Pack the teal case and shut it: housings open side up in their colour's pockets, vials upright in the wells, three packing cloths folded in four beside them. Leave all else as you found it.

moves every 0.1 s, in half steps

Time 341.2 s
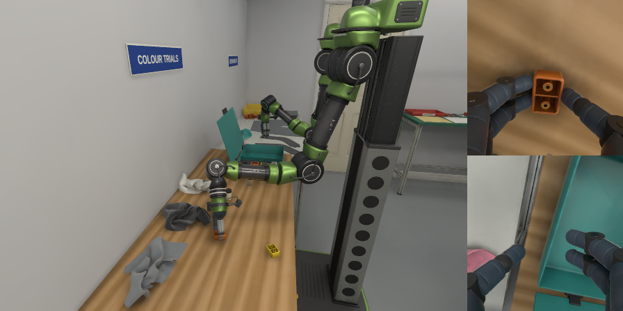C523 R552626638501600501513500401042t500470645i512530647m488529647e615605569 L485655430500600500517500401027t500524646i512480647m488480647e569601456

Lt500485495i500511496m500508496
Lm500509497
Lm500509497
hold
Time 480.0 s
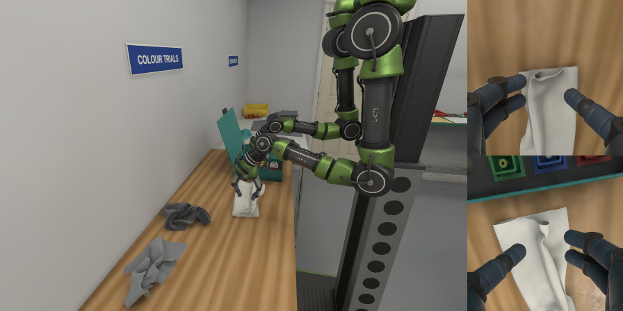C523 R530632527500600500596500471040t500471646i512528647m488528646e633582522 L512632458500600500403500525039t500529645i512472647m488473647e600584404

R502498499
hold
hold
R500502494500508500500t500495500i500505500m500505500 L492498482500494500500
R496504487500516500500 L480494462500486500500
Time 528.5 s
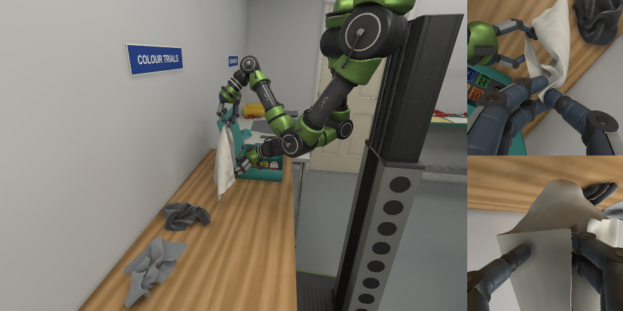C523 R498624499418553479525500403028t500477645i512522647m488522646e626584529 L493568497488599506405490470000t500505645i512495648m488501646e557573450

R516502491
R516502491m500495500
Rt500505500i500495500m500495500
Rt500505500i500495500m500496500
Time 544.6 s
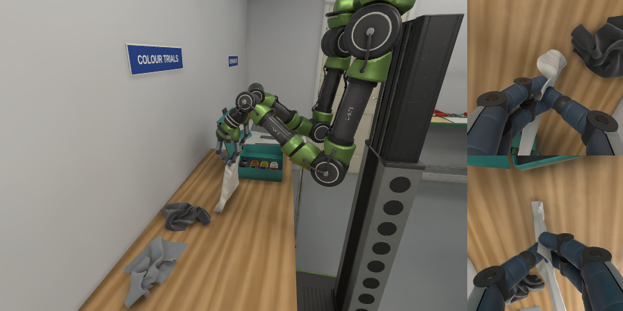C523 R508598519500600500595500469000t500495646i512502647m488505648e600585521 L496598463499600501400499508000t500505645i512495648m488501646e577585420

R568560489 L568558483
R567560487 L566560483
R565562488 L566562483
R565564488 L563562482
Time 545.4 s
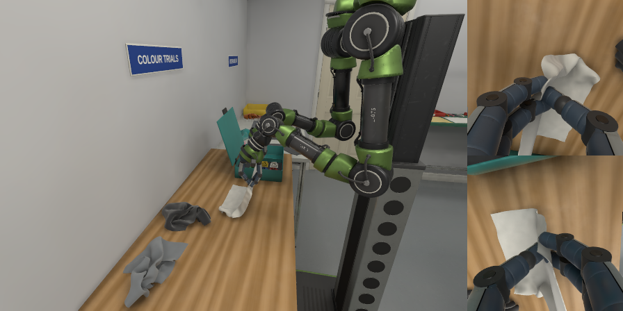C523 R529619514500600500595500468000t500495646i512502647m488505648e628583526 L517619458500600501400500508000t500505645i512495648m488501646e599584403

R562566491 L562564484
R562566489 L560566483
R562566489 L560566483
R562568489 L560566483
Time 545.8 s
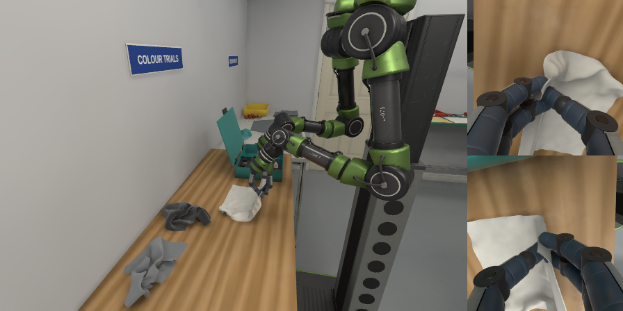C523 R539630512500600500595500468000t500495646i512502647m488505648e639581530 L527630456500600501400500508000t500505645i512495648m488501646e606581394

R562568489 L558566484
R560568491 L558568484
R560568491 L558568486
R560568489 L560568483
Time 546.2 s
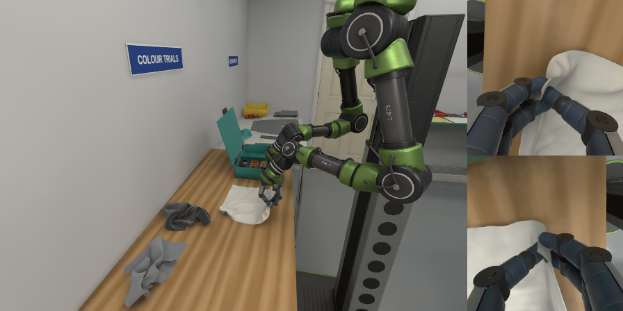C523 R549641510500600500595500468000t500495646i512502647m488505648e646577536 L536641454499600501400499508000t500505645i512495648m488501646e609578386

R560568489 L560566483
R558566490 L556564484
R550556492 L548556487
R541544495 L536544488
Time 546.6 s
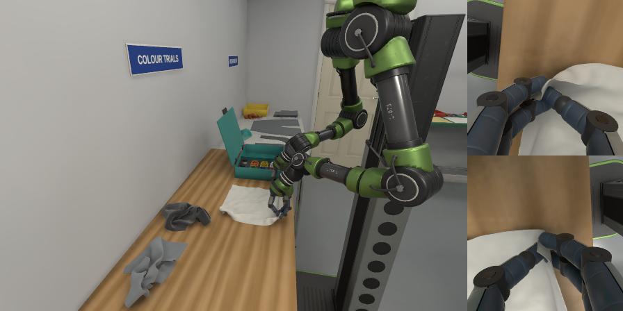C523 R558652508500600500595501468000t500495646i512502647m488505648e648575543 L546652452499600501400499508000t500505645i512495648m488501646e607576379

R527528498 L522528491
hold
L505506496
hold
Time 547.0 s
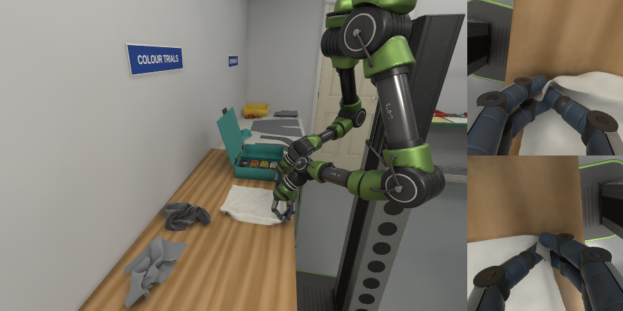C523 R561655507499600500595501468000t500495646i512502647m488505648e648574545 L548655451499600501400499508000t500505645i512495648m488501646e606575377

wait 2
Lt500483490i500518491m500511494
Lt500497496i500504496m500497498
Lt500513500i500488499m500482501
Lt500519501i500486499m500477501
Lt500521502i500482499m500475502
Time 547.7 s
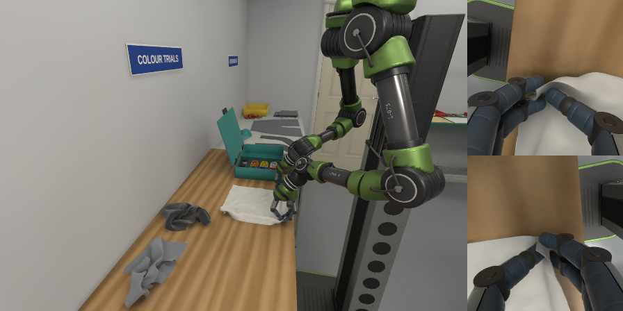C523 R561655507500600500595500468000t500495646i512502647m488505648e648574545 L549655451500600501400500508007t500513645i512488647m488490646e606575377

Lt500515501i500488500m500484501
Lt500505500i500494500m500490500
Lt500499500
Lt500499500i500501500m500498500
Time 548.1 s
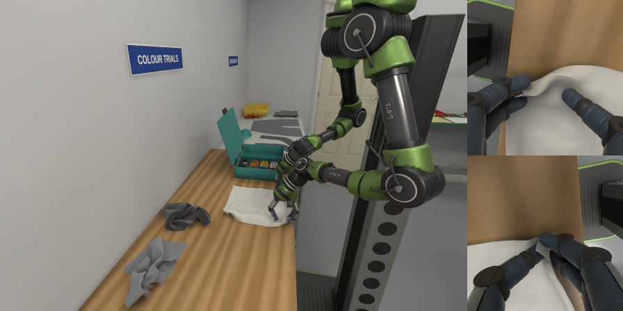C523 R561655508500600500595500468000t500495646i512502647m488505648e648574545 L549655451500600500400500508033t500525646i512477647m488473646e606575377

Lt500495499i500504499m500505500
Lt500492497i500507498m500509498
Lt500490497i500508498m500510498
Lt500502501i500498501m500500501
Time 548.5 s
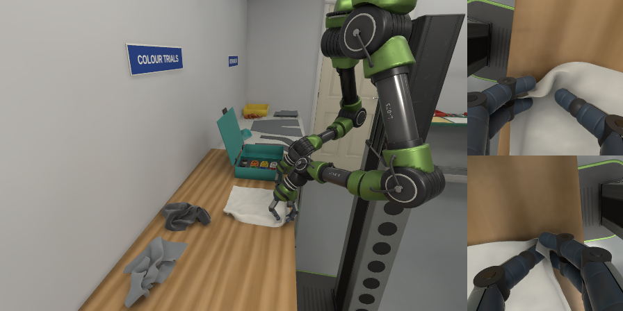C523 R561655508499600500595501468000t500495646i512502647m488505648e648574546 L549655451500600500400500508018t500517643i512483645m488481645e606575377

hold
hold
L499492498500494500500t500505500i500495500m500496500
L499482496500488500500t500506500i500494500m500494500
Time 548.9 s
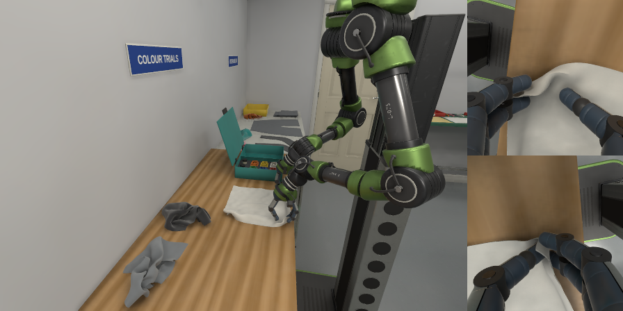C523 R561655508499600500595501468000t500495646i512502647m488505648e648574546 L549655451500600500400500507029t500524646i512478647m488477647e606575377

L498470494500480500500
L499462492500474500500i500496500
L499462492499472498500
L498470492499478498500
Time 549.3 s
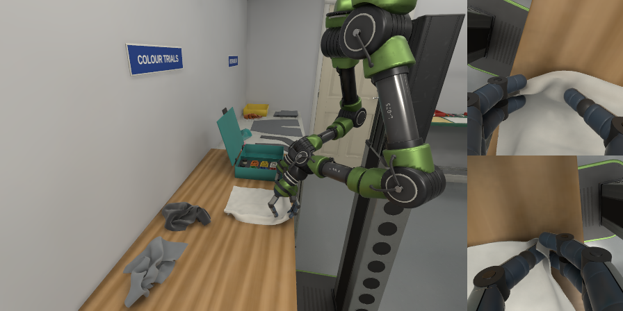C523 R561655508499600500595501468000t500495646i512502647m488505648e648574546 L548649449500600501400500492039t500529645i512472647m488472647e606575376

L499482496497486499500
L499492498498494501500
hold
hold
hold
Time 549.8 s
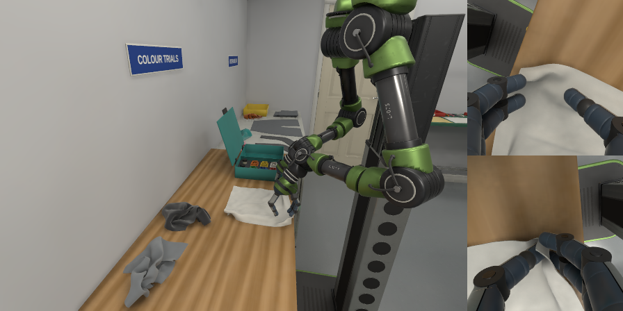C523 R561655508499600500595501468000t500495646i512502647m488505648e648574546 L548647449500600500401500488040t500529645i512472647m488472647e605575377

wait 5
L502502506500506500500t500495500i500505500m500506500
L504506513500516500500
L509512522500528500500t500495500i500505500
L512516530502538499500t500495500i500505500m500506500
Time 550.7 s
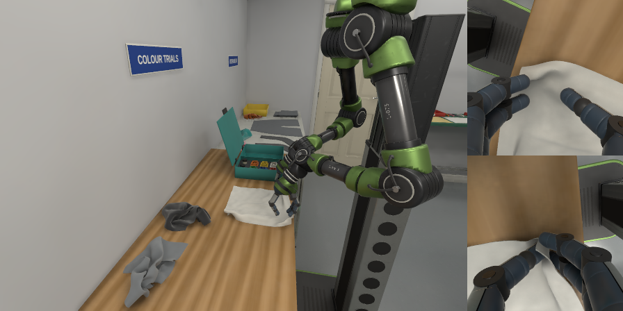C523 R561655508499600500595501468000t500495646i512502647m488505648e648574546 L549648451500600500400500495030t500524645i512476647m488477647e604575376

L515518535502542499500t500498499i500502499m500502499
L515520535502544499500t500491497i500507498m500507498
L516526531500544500500t500498499i500502499m500502499
L515528520500544500500t500492498i500506499m500507499
